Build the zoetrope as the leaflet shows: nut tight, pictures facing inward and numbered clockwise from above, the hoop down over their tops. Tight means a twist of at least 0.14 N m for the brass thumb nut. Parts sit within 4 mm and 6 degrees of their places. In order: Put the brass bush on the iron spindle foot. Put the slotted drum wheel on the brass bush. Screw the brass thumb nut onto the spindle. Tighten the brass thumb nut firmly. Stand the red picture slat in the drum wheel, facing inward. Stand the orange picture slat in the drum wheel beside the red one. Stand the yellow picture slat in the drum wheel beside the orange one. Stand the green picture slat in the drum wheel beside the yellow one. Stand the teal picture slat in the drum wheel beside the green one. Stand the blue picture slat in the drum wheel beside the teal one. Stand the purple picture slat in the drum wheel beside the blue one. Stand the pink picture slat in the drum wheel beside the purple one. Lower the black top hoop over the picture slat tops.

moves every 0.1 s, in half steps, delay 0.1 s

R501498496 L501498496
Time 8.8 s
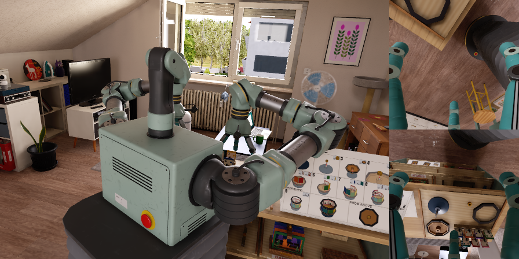C520 R541607473500600500425500566142t500418647i571541647m429541647e594562430 L482607515500600500576500435142t500582647i571459647m429459647e418570532

B501502503
B503506511
B505512523
B508519535
B510525546
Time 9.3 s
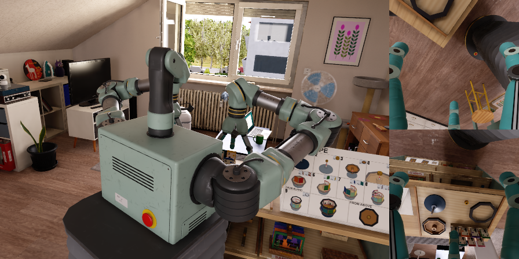C520 R534606482499600500420499560142t500418647i571541647m429541647e590562441 L472607520500600500580500440142t500582647i571459647m429459647e408570533

B512531556
B514535564
B516539571
B516542577
L499496496 B516545581
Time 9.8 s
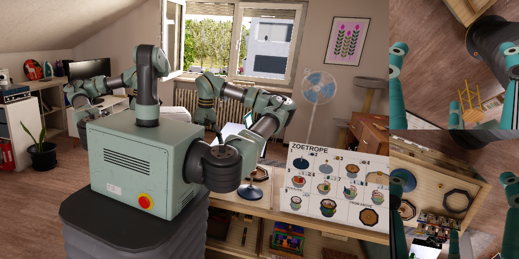C520 R505607509500600500409500541142t500418647i571541647m429541647e568562483 L437607533500600500591500459142t500582647i571459647m429459647e370570531

B517546583
B517546584
B517545582
B516543578
B515540573
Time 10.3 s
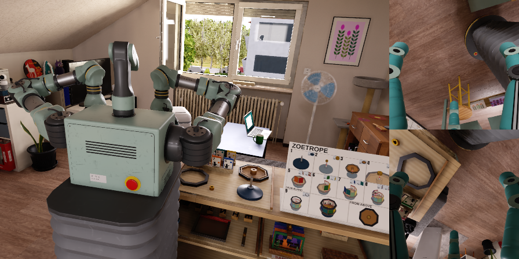C520 R455607535500600500401500511142t500418647i571541647m429541647e528562526 L382607536500600500599500490142t500582647i571459647m429459647e324570515

B514536567
B513531558
B511526549
B508521538
B506515527
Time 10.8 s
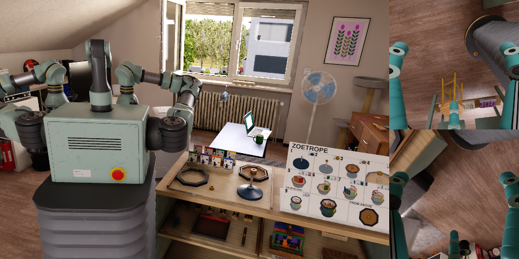C520 R424607542500600500400500493142t500418647i571541647m429541647e495562548 L352607530500600500600500507142t500582647i571459647m429459647e297570497

B503508514
hold
hold
hold
hold
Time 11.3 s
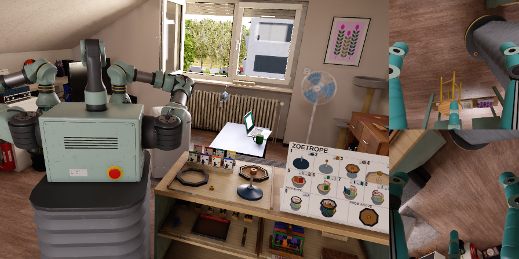C520 R422606542500600500400500491142t500418647i571541647m429541647e490562550 L351607528500600500600500509142t500582647i571459647m429459647e294570495

hold
hold
hold
hold
hold
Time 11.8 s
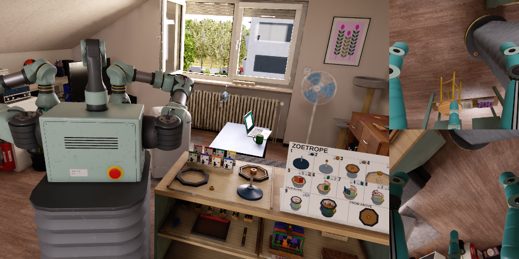C520 R421607542500600500400500491142t500418647i571541647m429541647e490562550 L350607529500600500600500509142t500582647i571459647m429459647e293570494

R519502495500496500500t500504500i497498500m503498500
R534508492500490500500t500512500i490494500m510494500
R559516488500482500500t500512500i490494500m510494500 L500498498
R580524485500476500500t500509499i491495499m509495499
R598528483500470500500t500506500i491495500m509495500
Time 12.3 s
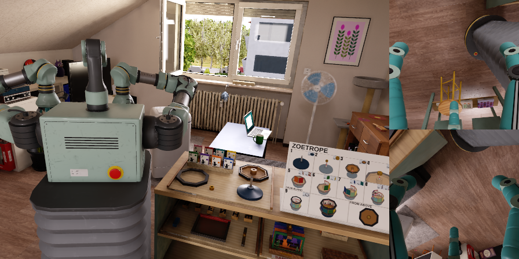C520 R428609541500600500401500484121t500431647i559534647m441534647e496563550 L350607529500600500600500509142t500582647i571459647m429459647e294570494

R607532480500468500500t500505500i490495500m510494500
R611532479500466500500t500505500i490494500m510494500
R611532479500466500500t500507500i490494500m510494500
R611532479500466500500t500508500i490494500m510494500
R611532479500466500500t500508500i490494500m510494500
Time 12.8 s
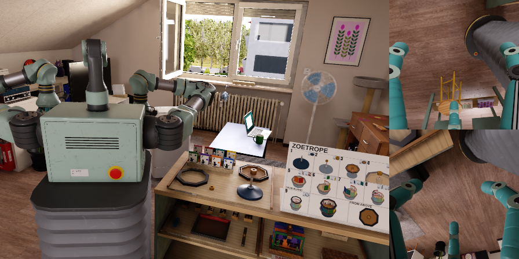C520 R451616537500600500408500460088t500443647i543525647m457524647e518568544 L350607529500600500600500509142t500582647i571459647m429459647e293570494

R611532479500466500500t500508500i490494500m510494500
R613532479500466500500t500508500i490494500m511494500
R613532479500466500500t500509500i489494500m511494500
R613532479500466500500t500511500i489494500m511494500
R611532479500466498500t500512500i495497500m505497500
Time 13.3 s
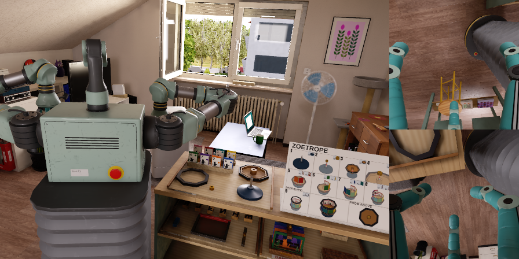C520 R470622534499600500418499442058t500456647i529517647m472516647e540572531 L350607529500600500600500509142t500582647i571459647m429459647e293570494

R609532480500464498500t500512500i496497500m504498500
R609532480500464498500t500512500
R609532480500466500500t500507498i488493496m512493496
R611532479500466500500t500503500i499500500m501499500
R611532479500466500500t500507498i492496497m508495497
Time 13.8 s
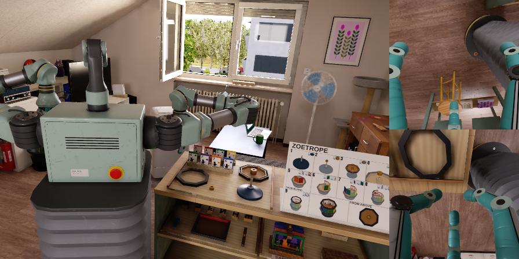C520 R494629530499600500436499423035t500471646i521512646m480512646e559576510 L350607529500600500600500509142t500582647i571459647m429459647e293570494

R611534479500466498500t500502501i504503502m495503502
R609532480500466498500t500500501i504502501m496503501
R609534480500466498500
R609532480500464500500t500499500
R607532480500466500500m499500500
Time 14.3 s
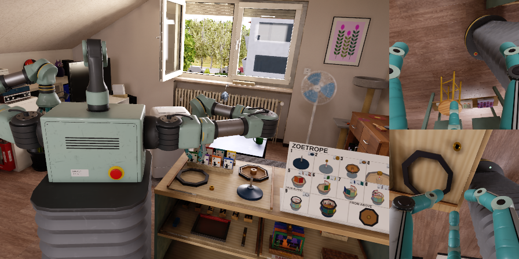C520 R513636527500600500453500412039t500472647i524514646m476514646e570581485 L351607529500600500600500509142t500582647i571459647m429459647e293570494

R603530479500468500500
R586524482502472498500
R568518485502478498500
R540510491
hold
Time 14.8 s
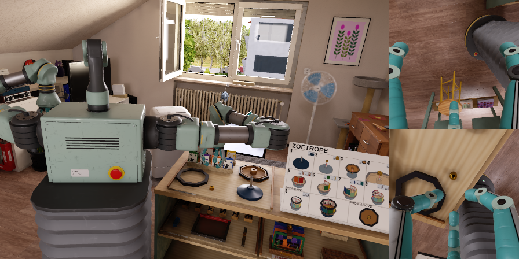C520 R529641524499600500469500405040t500472646i524514647m476514646e573583469 L351607529500600500600500509142t500582647i571459647m429459647e293570494

R507500497
hold
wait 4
R498496498
R497494495
hold
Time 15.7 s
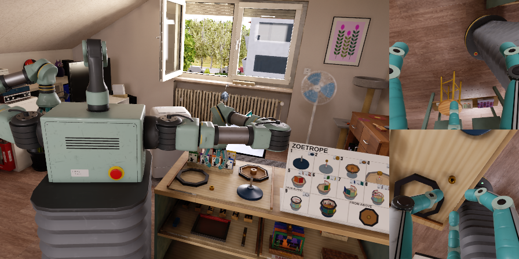C520 R530641524500600500470500405040t500472646i524514647m476514646e573583468 L351607529500600500600500509142t500582647i571459647m429459647e293570494

R498496498500498500500
hold
R500498498
hold
R498500498
R496516499
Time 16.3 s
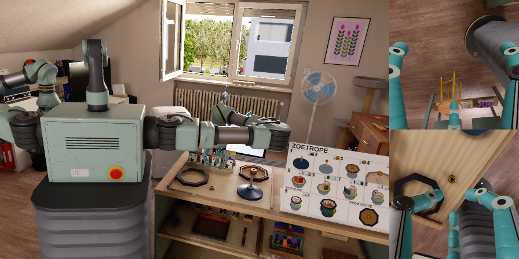C520 R530641524500600500471500404040t500472646i524514647m476514646e573583468 L351607529500600500600500509142t500582647i571459647m429459647e293570494

R493536503
R491558507
R489574506
R491582505
R494582501
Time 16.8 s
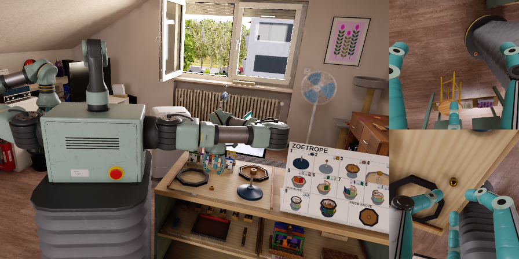C520 R529653526500600500471500404040t500472646i524514647m476514646e573583471 L351607529500600500600500509142t500582647i571459647m429459647e293570494

R496578497
R498574498
R500566498
R500554498
R498544498
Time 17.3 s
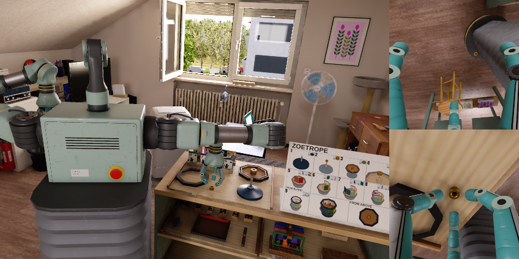C520 R529666526500600500471500404040t500472646i524514647m476514646e572585475 L351607529500600500600500509142t500582647i571459647m429459647e293570494

R498536498
R499524496
R499512496
hold
hold
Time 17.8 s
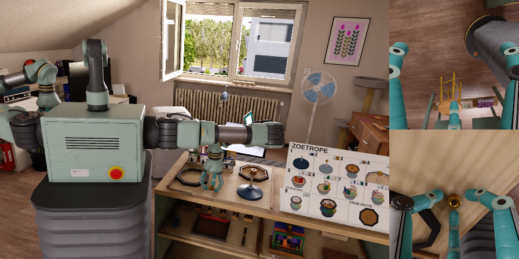C520 R529671525500600500471500404040t500472646i524514647m476514646e572586476 L351607529500600500600500509142t500582647i571459647m429459647e293570494

hold
Rt500505500i496498500m504498500
hold
Rt500505500i496498500m504498500
Rt500505500i496498500m504498500
Rt500505500i496498500m504498500
Rt500505500i496498500m504498500
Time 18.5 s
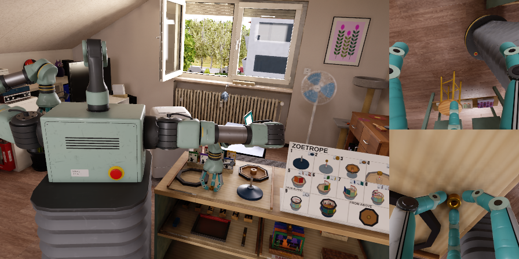C520 R529671526500600500471500404027t500479647i519511647m481511647e572586476 L351607529500600500600500509142t500582647i571459647m429459647e293570494

Rt500505500i496497500m504497500
Rt500505500i496497500m504497500
Rt500501500i495497500m504497500
Rt500502499i497498499m503499499
Rt500507496i492495495m508496495
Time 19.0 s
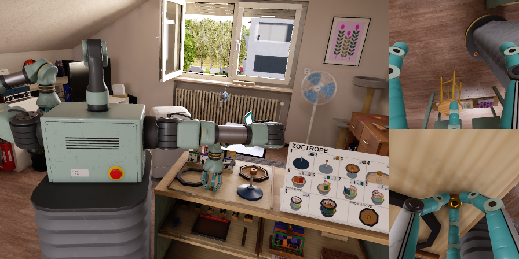C520 R529671525500600500471500404018t500483647i515509648m485508647e572586476 L351607529500600500600500509142t500582647i571459647m429459647e293570494

Rt500511494i487493492m512493492
Rt500511495i486492492m513492493
hold
Rt500509497i489493494m511494495
Rt500507497i491494495m509495496
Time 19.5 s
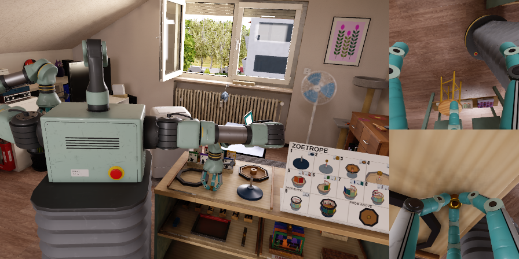C520 R529671526500600500471500404016t500485646i514509646m486508646e572586476 L351607529500600500600500509142t500582647i571459647m429459647e293570494

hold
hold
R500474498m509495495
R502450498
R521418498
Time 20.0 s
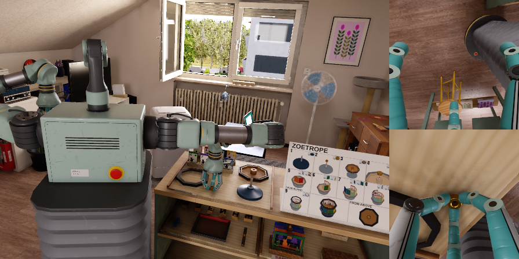C520 R529669526500600500471500404017t500485647i515508646m486508646e572585475 L351607529500600500600500509142t500582647i571459647m429459647e293570494

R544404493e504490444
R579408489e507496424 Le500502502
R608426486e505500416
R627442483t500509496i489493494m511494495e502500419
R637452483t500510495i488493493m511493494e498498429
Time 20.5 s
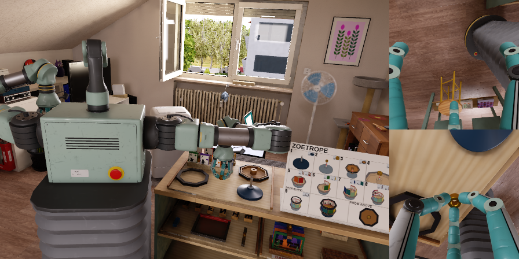C520 R544653524500600501471500404003t500490644i508504643m492505643e573584461 L351607529500600500600500509142t500582647i571459647m429459647e293571494

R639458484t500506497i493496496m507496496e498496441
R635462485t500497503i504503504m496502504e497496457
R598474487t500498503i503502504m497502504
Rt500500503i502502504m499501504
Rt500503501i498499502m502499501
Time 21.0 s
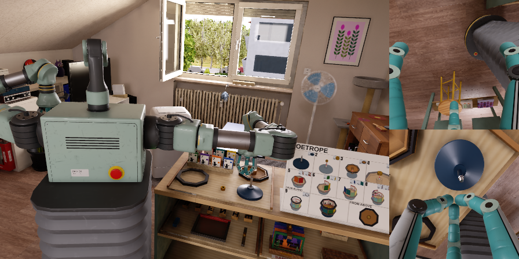C520 R567647522499600500471500404005t500491647i510506647m491505647e573583451 L351607529500600500600500509142t500582647i571459647m429459647e293571494

Rt500504500i497498500m504498500
Rt500505500i495497500m505497500
Rt500502500m503498500
R486506500t500499500i500500499m499500500
R471516503t500489499i508505499m491505499
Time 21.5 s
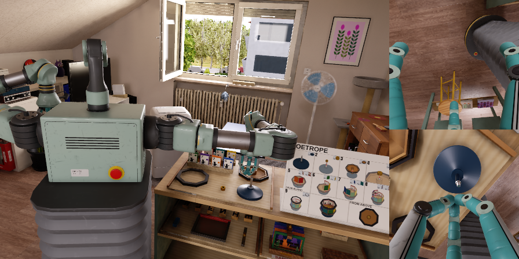C520 R566648522500600500471500404002t500491647i508504647m492505648e573583451 L351607529500600500600500509142t500582647i571459647m429459647e294570494

R444536507t500483499i515509499m485509499
R421552511t500483499i515509500m485509499
R404564514t500489500
R396570516i505503500
R404564514
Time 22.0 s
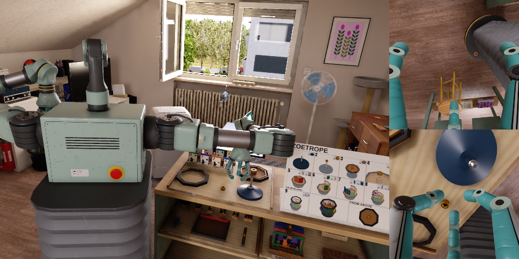C520 R551659525500600500471500404039t500472647i524514647m477514646e573584458 L351607529500600500600500509142t500582647i571459647m429459647e294570494

R419554510
R444536505
hold
hold
hold
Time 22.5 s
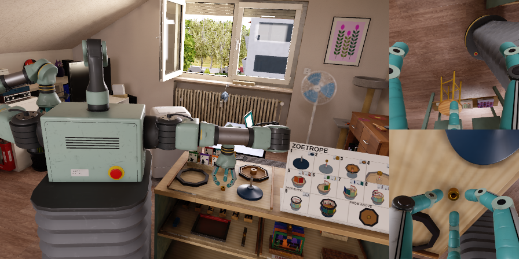C520 R542665526500600500471500404040t500472647i524514647m476514646e573584466 L351607529500600500600500509142t500582647i571459647m429459647e294570494

hold
hold
R498512500t500506500i496497500m504498500
R500524502500498498500
R500534500t500506500i496497500m504498500
R500532500t500506500i495498500m504497500
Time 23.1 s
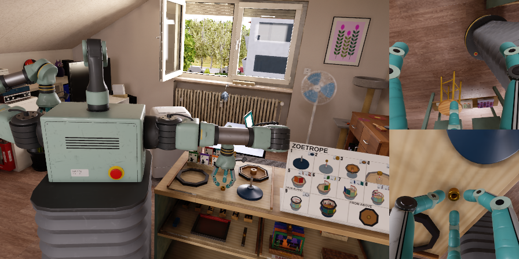C520 R542668526500600500471500404030t500478647i520511647m480512646e573585468 L351607529500600500600500509142t500582647i571459647m429459647e293570494

R498522498500500500500t500506500i495498500m504497500
Rt500506500i495498500m504497500
Rt500506500i495497500m504498500
Rt500504500i495497500m504498500
Rt500502499i498499499m501500500
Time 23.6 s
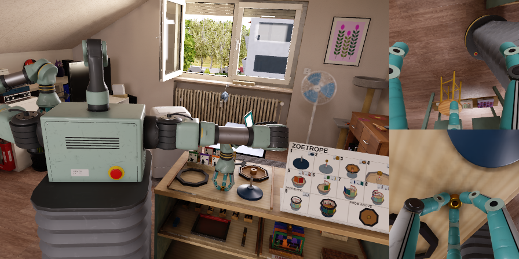C520 R542671526500600500472500404018t500485648i515509648m484509647e573585469 L351607529500600500600500509142t500582647i571459647m429459647e294570494

Rt500506497i493496496m506497497
Rt500510495i488493493m511494494
Rt500512494i486491492m514492492
hold
Rt500508496i490494495m509495496
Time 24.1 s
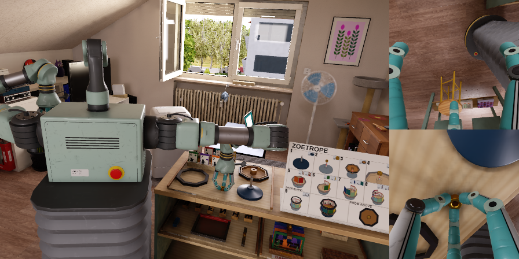C520 R542671526500600500471500404016t500486647i514509647m485509646e573585469 L351607529500600500600500509142t500582647i571459647m429459647e293570494

hold
hold
R500474498m509494495
R502450498
R517418497
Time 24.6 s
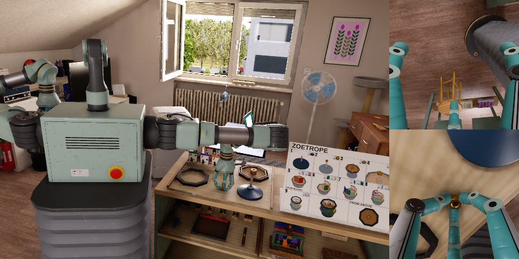C520 R542669526500600500471500404016t500486647i514509647m485509646e573585468 L351607529500600500600500509142t500582647i571459647m429459647e293570494

R538398492e500498451
R569398486e500502439
R598410483i490493494m510494495
R618428478t500510495i489492493m511494494
R626444477t500511495i487491493m513493493
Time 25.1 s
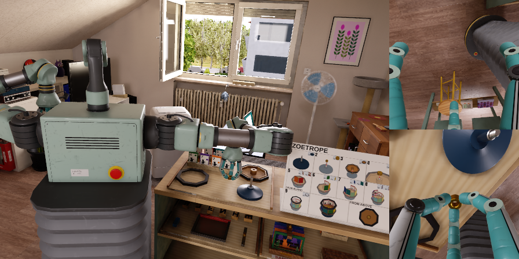C520 R553653525500600500471500404016t500486647i514509646m485509646e573584456 L351607529500600500600500509142t500582647i571459647m429459647e293570494

R613462479t500510496i489492494m511494494
R594478484t500510495i487491493m512493493
R561490488i489492494m511493495
Rt500508496i491494495m508495496
hold
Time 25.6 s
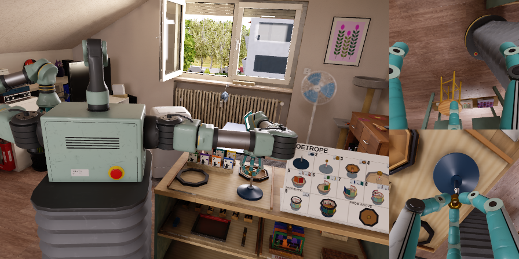C520 R573647522500600500472500404016t500486647i515509646m485509646e573583451 L351607529500600500600500509142t500582647i571459647m429459647e293570494

hold
Ri490494495
R498496498
hold
R496500497
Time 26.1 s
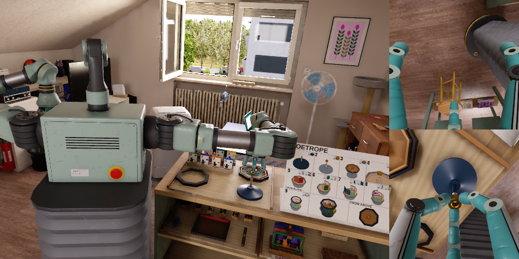C520 R573647522500600500471500404016t500486647i514509646m485509646e573583451 L351607529500600500600500509142t500582647i571459647m429459647e293570494

R496504497
R496510497
R498516498e499510506
R498520498
R498524498
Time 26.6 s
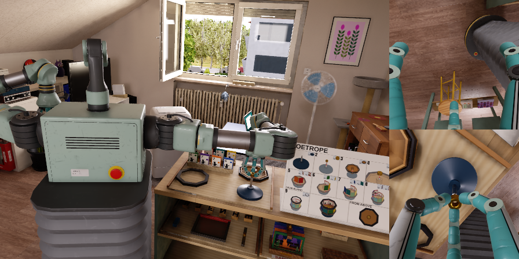C520 R573649521500600500472500404016t500486647i514509646m485509646e572584451 L351607529500600500600500509142t500582647i571459647m429459647e294571494

R498530500
R498536498
R498542498
R498544498
R498542498
